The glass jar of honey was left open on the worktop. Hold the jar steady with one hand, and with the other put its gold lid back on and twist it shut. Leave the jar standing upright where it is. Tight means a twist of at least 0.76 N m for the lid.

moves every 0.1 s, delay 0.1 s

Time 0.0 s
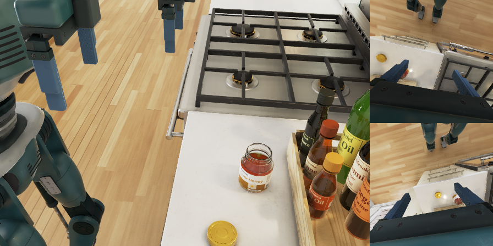C538 R468564354500600500512500599110e434522288 L500582429500600499513501599110e482538502

hold
R501501500500501500500 L501501499499503499500
R503503500500502500500 L503504497498507498500
R506506499501503500500 L505508495496514496500
R509509498502505500500 L508511493495523494500
R512513498502507501500 L510514491494529491500
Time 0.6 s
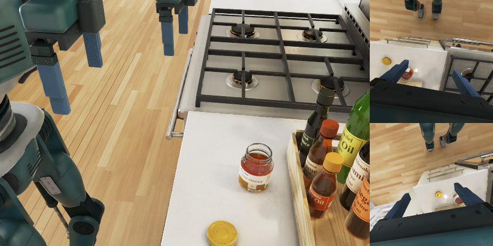C538 R470566354500600501516499599110e435523288 L502585428504600495529504596110e482540503

R516516498502509501496 L512516489493533488500
R519518497503511500500 L513517488494535486500e497514509
R521521497503512500495 L512517488495535485500e496513510
R523523496503513501500 L512517488496534483500e496514509
R524523496504514501500 L513517488497534482500
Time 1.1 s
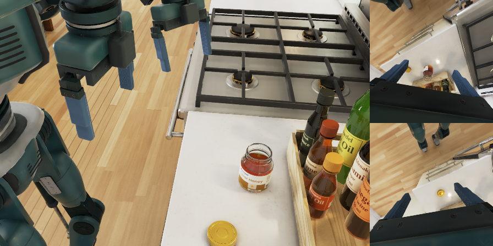C538 R480576353499600506535495594110e437527287 L508593421520595477580498560110e481548507

R524523496504514501500 L513517489499533481500
R524523496504514502496 L512516488500532480500
R524524497503513502500e510507503 L512516488501532478500
R523524497503513502500e509507503 L513516489502531477500
R523523496503514502500e510509503 L512515489503529476500
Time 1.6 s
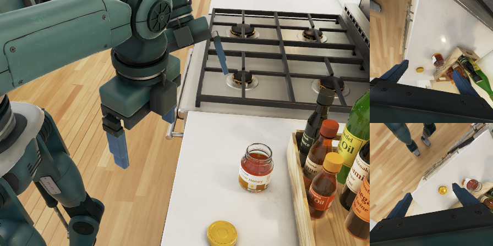C538 R493589351497599513558491581101e443533288 L515602415535584459593463503110e479556511

R523523496503514502497e510509503 L512515489504528475500
R523524496503513502500 L512516488505528474500
R524524497504513502500 L512516489506526472497
R524524496504514503500 L512515489506524471500
R523524496503514503497 L512515488507523471500
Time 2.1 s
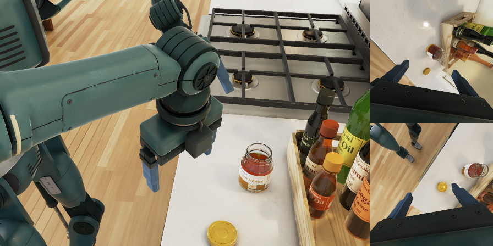C538 R506602349496598520577490563098e449538290 L522611409548568445553427457107e478563512

R522524497503513503500 L512515488508522470500
R522525497503513503500 L513514489509521469500
R522525497503513503500 L513514489510519468500
R521525497503513503497 L512514488510517467500
R520527498503513504500 L512514488511515467500
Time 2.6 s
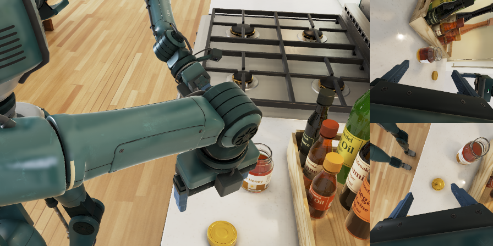C538 R518616347495596527591493541092e456546294 L528619402557547433486425435107e479572510

R518528499503513504500e513513511 L513514488511513466500
R513527500503511503500 L513514487511512465500
R507525500502509503500 L513515487512510465500
R503522501501507502500 L512514487512508467500
R501518502501506502497 L511512487511506470500e493530483
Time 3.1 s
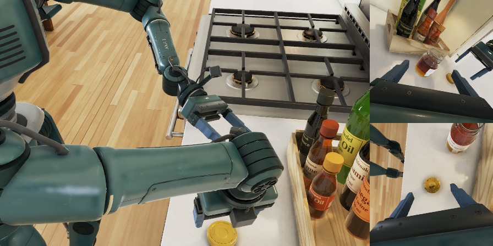C538 R524631347494594532598499521092e462554299 L535627395563523426433468433107e477590504

R500513502501504501497 L509510490508504476500e494524485
R500509501501502501500 L506507493505502483500
R500505501500501500500 L503503496503501491500
hold
R500499500500500500500 L500500500500500499500
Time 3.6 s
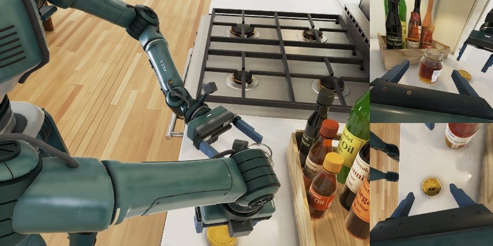C538 R525636348495594534599500515089e463557300 L539632391565511425424499435107e474601497

L500500500
R500500500
hold
hold
R500504502 L502503496
R499510504500500500497 L506506492500500500494
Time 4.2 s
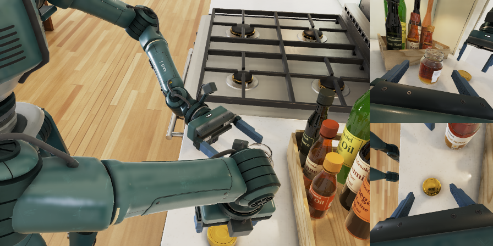C538 R525636348495594534599500516089e463558300 L539632390565510425424500435107e474601496

R498516505 L510508487
R498519505500500500491 L512509484500500500486
R499519504 L512508483
R500517502500500500497 L512506485500500500495
R500513502 L509503489
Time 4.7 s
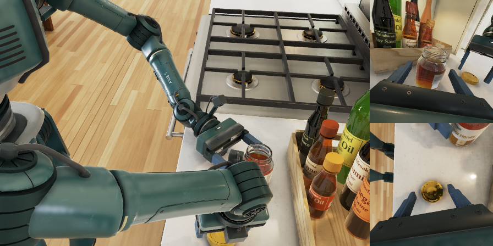C538 R524645350494594534599500516076e464561301 L545636383565510424424500435088e476605488

R500508501 L506502494
L503501498
R500501500 L501500499
hold
R500500500500500500460 L500500500500500500460
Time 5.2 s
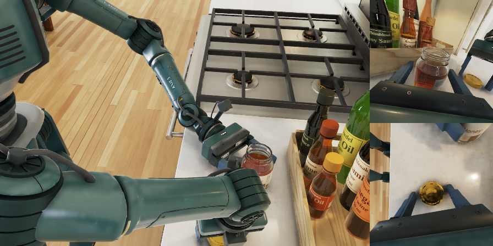C538 R524648351494594534599500516076e465564302 L547636380565510425424500435087e477606484

R500500500500500500460 L500500500500500500460
R500500500500500500460 L500500500500500500460
R500500500500500500460 L500500500500500500460
R500500500500500500490 L500500500500500500460
R500500500500500500490 L500500500500500500490
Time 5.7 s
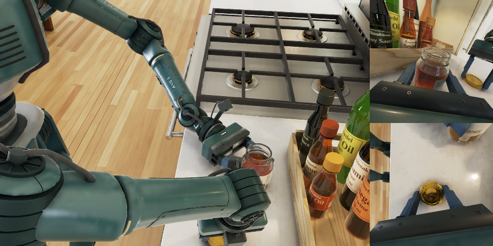C538 R524648351494594534599500516058e465564302 L547636380565510425424500435067e477606484

R501499500500500500490 L500500500500500500490
R501493502501501499500 L500500500500500500490
R502485505501502499500
R504472507502503500500
R506461511504503500500
R509453515506504500500e498478499
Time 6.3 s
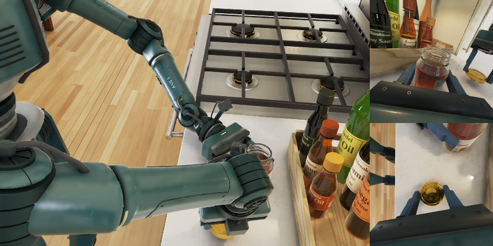C538 R525639353496593536599499512058e465561301 L547636380565510425424500435067e477606484

R510452519507505500500
R515459527508507500500
R518469533510509501500
R519482533510508501500
R516493528509507500500
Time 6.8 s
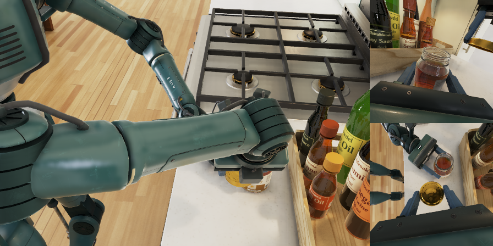C538 R533618367501587550600499499058e466553304 L547636380565510425424500435067e477606484

R512499520507505500500
R507499512504503500500
R503500505502502500500
R501500501
hold
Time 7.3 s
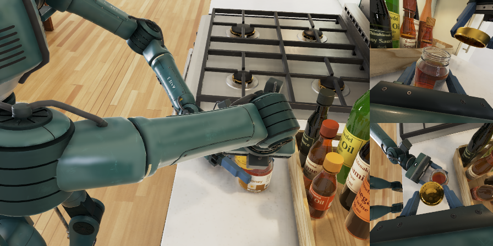C538 R537617375504582557600500492058e469556308 L547636380565510425424500435067e477606484

R500500500
R501501502
R508503510
R515506518
R518508523
R517509522
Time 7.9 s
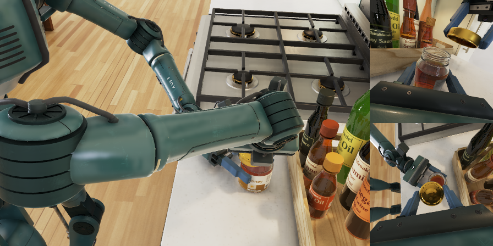C538 R540618379504582557600500492058e472557313 L547636380565510425424500435067e477606484

R510509513
R504509505
R501508501
R500507501
R500505503
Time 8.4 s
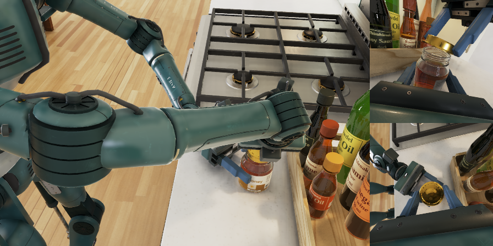C538 R545623385504582557600500492058e476561322 L547636380565510425424500435067e477606484

R500503505
R501502505498500500500
R501502506496500500500
R501502506491500500500
R500503504487500501500
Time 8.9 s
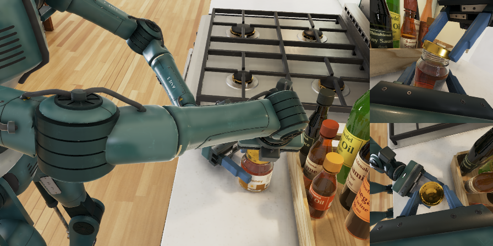C538 R545625387504584554600500492059e477561324 L548636381565510425424499434067e477606484

R500504502486500501500
R500504501487500501500
R500503499492500501500
R500504498
hold
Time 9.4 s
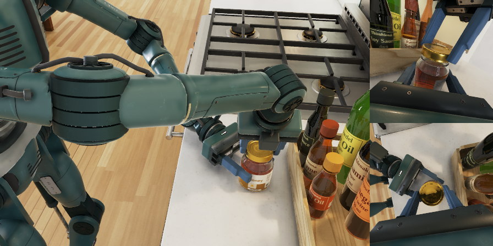C538 R545626387502594535600500492058e479557332 L548636381565510425425499434067e476606484

hold
hold
R501503499499509500500e499492498
R501503500499520500500
R501502500499529500500
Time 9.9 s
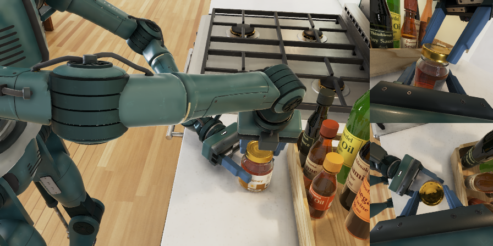C538 R545626387504594535599500487058e479555332 L548636381565510425425500434067e477606484

R502502500499535500500
R502502499499538500500
R501502499500538500500
R501502498500538500500e500484509
R501502498500538501500e501495507
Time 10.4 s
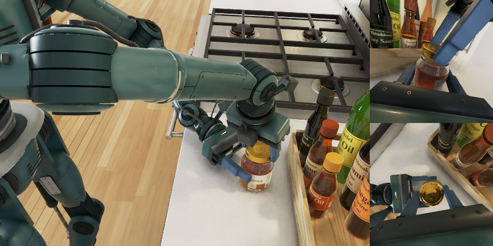C538 R546626387524594525572500431058e477544330 L548636381565510425424500435067e477606484

R501502498500538501500e502498510
R501501498500539501500e503500513
R501501498500538501500e503501515
R500501498500538500500e504504516
R500501498500538500500
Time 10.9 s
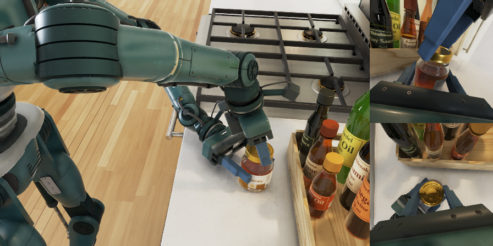C538 R546626386534594503509500400058e478542336 L548636381565510425424500435067e477606484

R500501498501539500500
R500501499501538500500
R500500499501537500500e504513520
R500500499501532500500 L499500499
R500500499501525500521
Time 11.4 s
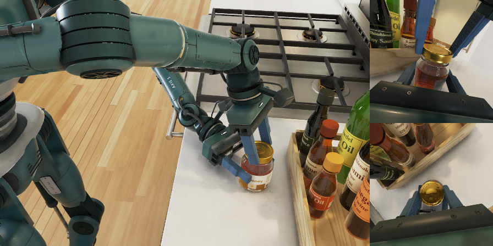C538 R546626385528594480442500418058e480545348 L548636381565510425424500435067e477606484

R500500500501513500500
R500500501500504500500
R500500500
R500500500500498500500
R500500500501488500500
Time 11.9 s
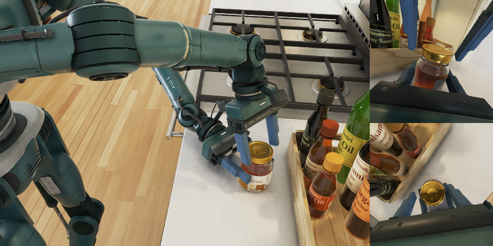C538 R546626385522594474425500434079e480548352 L547636380565510425424500435067e477606484

R501499500500476500500
R501500501500463500500
R501500502500454500500
R500500502500450500500
R500500502500449500500
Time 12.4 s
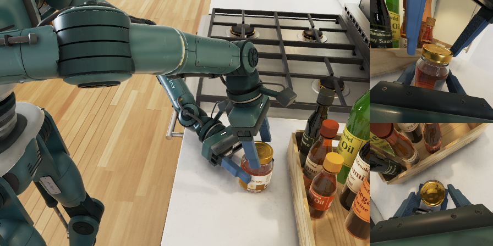C538 R546626385532594489468500405079e480545341 L547636380565510425424500435067e477606484

R499500502500450500500
R499500502500451500500
R499500502500452500500
R499500502500453500500
R499500501499453500500e500527495
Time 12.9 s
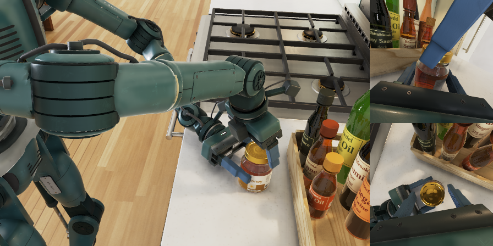C538 R546626386528594520557500418079e477551326 L547636380565510425424500435067e477606484

R499500500499452500500
R498501500500456500500
R499500501500464500460
R499500501500477500460
R499500501500490500460
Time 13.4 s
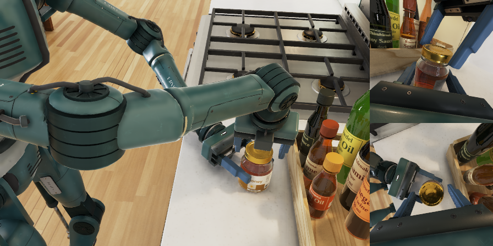C538 R545626387505594534599500484076e479562329 L547636380565510425424500435067e477606484

R500500500500498499460
R501500499500500499460
R501500499500500499490
R501500499500500499490
R501500499500500499490
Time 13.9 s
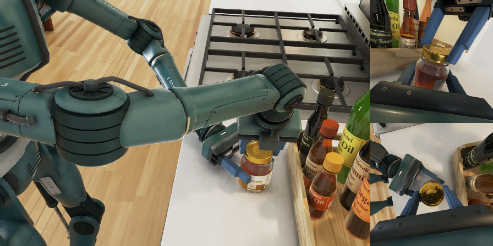C538 R545626387502594534600501493058e479563331 L547636380565510425424500435067e477606484

hold
R501500500
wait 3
R501500500500510499500
R502500499500520499500
R502500499500529499500
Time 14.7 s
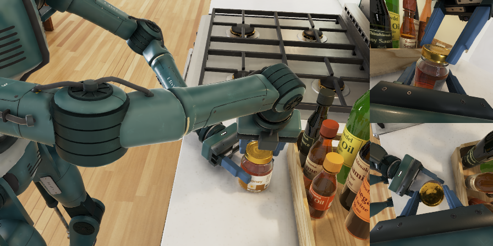C538 R545626387504594534599501487058e479563330 L547636380565510425424500435067e477606484

R502500499500536500500
R502500499500539500500
R501500499500540500500
R501500499500539500500
R501500499500539500500
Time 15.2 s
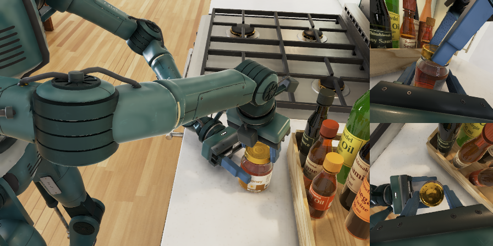C538 R546626386524594525571500430058e477556325 L547636380565510424424500435067e477606484

R500500499500540500500
R500500499500539500500e504486518
R500500499500539500500
R500500499500539500500
R499500499500540500500
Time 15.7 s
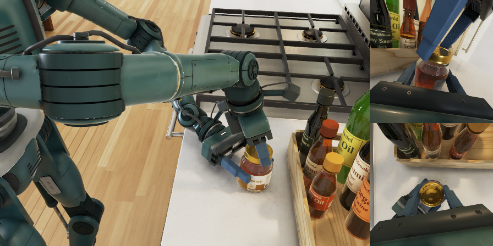C538 R546626386534594502506500400058e479549332 L547636380565510425424500435067e476606484

R499500499501539500500
R499500500501534500500
R499500501500528500500
R499500501500523500500
R499500501501520499500
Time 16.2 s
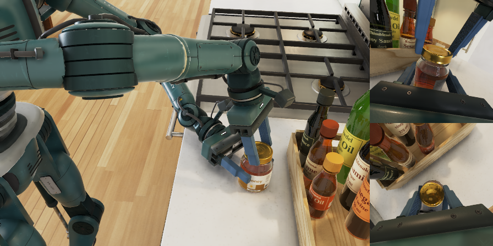C538 R546626385528594481445499417058e480549344 L547636381564510424424499435067e476606484

R500500501501517499500
R500500501501514500500
R500500501501510500500
hold
hold
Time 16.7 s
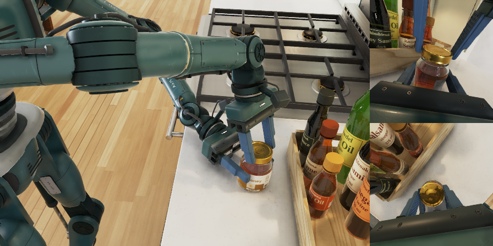C538 R546626384523594475427499431058e481551349 L547636381563511423422499437067e476605484

R500500500500500500500 L500500500500500500500
hold
hold
hold
R500500500500500500524 L500500500500500500527
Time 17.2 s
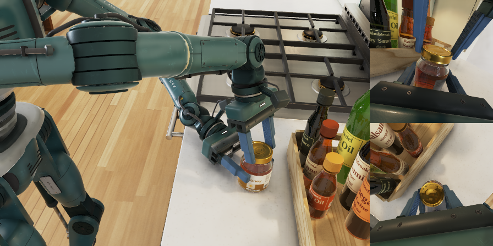C538 R546626384523594475427499431058e481551349 L547636381563511423422499437067e476605484

hold
hold
R499500500
hold
hold
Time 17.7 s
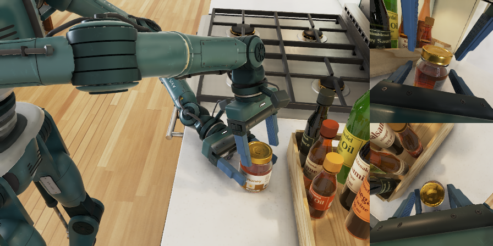C538 R546626384523594475428499431082e481551349 L547636381562511423422499437094e477605484

R500498500500502500500
R500492501501504499500
R498482503 L498499502500499500500
R495471502500501500500 L494498507500497499500
R490463500500501500504 L487497515
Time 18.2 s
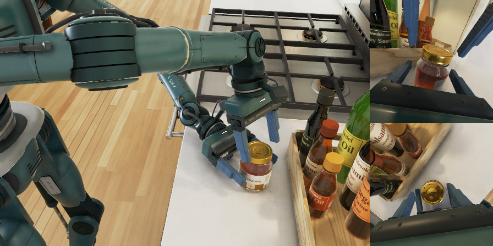C538 R545623385523594475425500434082e481549348 L547636381563511423423499437094e476605485

R481461498 L479494526501499500500
R475463497500500500503 L474489532501500500504
R472466497 L472485534
R474472497 L474485530
R482481497 L481489521
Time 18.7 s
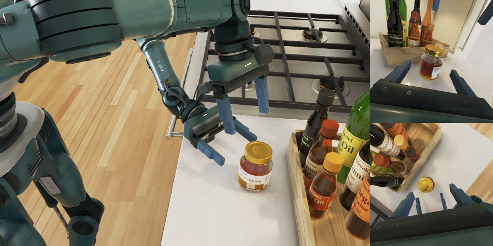C538 R535603384523594475425501434089e477534340 L535632395565511425424500435098e471601501

R489489498500500501500 L488493512
R495495499 L495497505
L499499502
hold
hold
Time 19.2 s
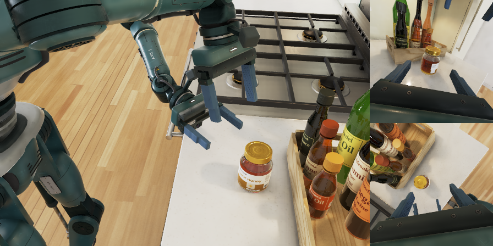C538 R529597383523594474425500434089e474529336 L529629401565511424424500435098e467598509

hold
hold
hold
hold
hold
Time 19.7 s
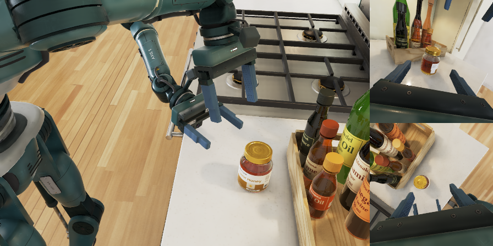C538 R529597383523594474425500434089e474529336 L529629401565511424424500435098e467598509

hold
hold
hold
hold
hold
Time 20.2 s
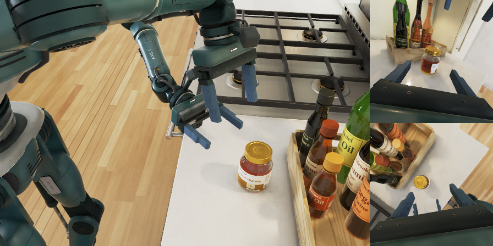C538 R529597383523594474425500434089e474529336 L529629401565511424424500435098e467598509

done
